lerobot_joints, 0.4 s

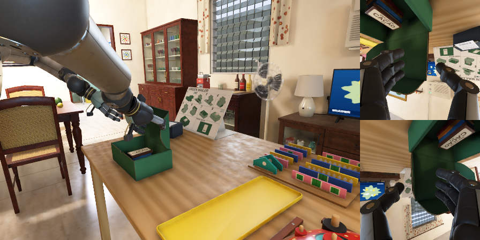R joints 81 69 -105 131 -17 -30 1, 536 -148 207, 65 46 -61, -57 82 2, 58, tips 0 -39 145, 23 37 147, 0 37 146, -23 37 147. L joints 88 68 -115 134 -14 -36 4, 524 148 209, 68 -41 -61, 52 85 0, 58, tips 0 39 145, 23 -37 147, 0 -36 146, -23 -37 146. Torso joints 773. Base. Camera 214 -800 411, 54 80 -25, 82 -57 -4
{"right_j1.pos": 81.0, "right_j2.pos": 68.8, "right_j3.pos": -105.5, "right_j4.pos": 130.5, "right_j5.pos": -16.9, "right_j6.pos": -29.7, "right_j7.pos": 0.6, "right_grip.pos": 46, "right_thumb_x.pos": 0.0, "right_thumb_y.pos": -38.8, "right_thumb_z.pos": 144.6, "right_index_x.pos": 23.0, "right_index_y.pos": 36.9, "right_index_z.pos": 146.6, "right_middle_x.pos": 0.0, "right_middle_y.pos": 36.7, "right_middle_z.pos": 146.4, "right_ring_x.pos": -23.0, "right_ring_y.pos": 37.1, "right_ring_z.pos": 146.8, "left_j1.pos": 88.4, "left_j2.pos": 67.6, "left_j3.pos": -115.3, "left_j4.pos": 134.0, "left_j5.pos": -13.5, "left_j6.pos": -36.3, "left_j7.pos": 3.5, "left_grip.pos": 46, "left_thumb_x.pos": 0.0, "left_thumb_y.pos": 38.9, "left_thumb_z.pos": 144.9, "left_index_x.pos": 23.0, "left_index_y.pos": -36.6, "left_index_z.pos": 146.7, "left_middle_x.pos": 0.0, "left_middle_y.pos": -36.4, "left_middle_z.pos": 146.3, "left_ring_x.pos": -23.0, "left_ring_y.pos": -37.1, "left_ring_z.pos": 146.2, "t1.pos": 772.9, "forward.pos": 0.0, "left.pos": 0.0, "turn_left.pos": 0.0}

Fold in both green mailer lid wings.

{"right_j1.pos": 79.0, "right_j2.pos": 68.3, "right_j3.pos": -105.1, "right_j4.pos": 104.6, "right_j5.pos": -12.4, "right_j6.pos": 18.8, "right_j7.pos": -22.4, "right_grip.pos": 46, "right_thumb_x.pos": 0.0, "right_thumb_y.pos": -39.1, "right_thumb_z.pos": 144.5, "right_index_x.pos": 23.0, "right_index_y.pos": 36.9, "right_index_z.pos": 146.6, "right_middle_x.pos": 0.0, "right_middle_y.pos": 37.2, "right_middle_z.pos": 146.4, "right_ring_x.pos": -23.0, "right_ring_y.pos": 37.4, "right_ring_z.pos": 146.8, "left_j1.pos": 86.1, "left_j2.pos": 70.6, "left_j3.pos": -115.0, "left_j4.pos": 110.0, "left_j5.pos": -7.5, "left_j6.pos": 13.5, "left_j7.pos": -20.2, "left_grip.pos": 46, "left_thumb_x.pos": 0.0, "left_thumb_y.pos": 39.1, "left_thumb_z.pos": 144.8, "left_index_x.pos": 23.0, "left_index_y.pos": -36.7, "left_index_z.pos": 146.8, "left_middle_x.pos": 0.0, "left_middle_y.pos": -36.6, "left_middle_z.pos": 146.3, "left_ring_x.pos": -23.0, "left_ring_y.pos": -37.4, "left_ring_z.pos": 146.2, "t1.pos": 772.8, "forward.pos": 0.0, "left.pos": -0.1, "turn_left.pos": 0.0}
